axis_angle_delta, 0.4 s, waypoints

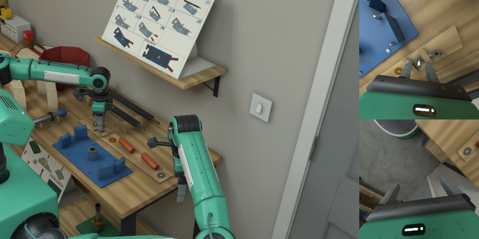R 501 -250 958, -1 1 -100, 64 77 0, 110. L 597 292 860, 0 0 -100, 70 71 0, 36. Base. Camera -256 -941 1830, 62 58 -53, 72 -69 8

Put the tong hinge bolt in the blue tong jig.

right position: 0.0 0.0 0.0
left position: 0.0 0.0 0.0; rotation: 0.33 -0.94 -0.11 0.2; gripper: 0.0
base: 0.0 0.0 0.0
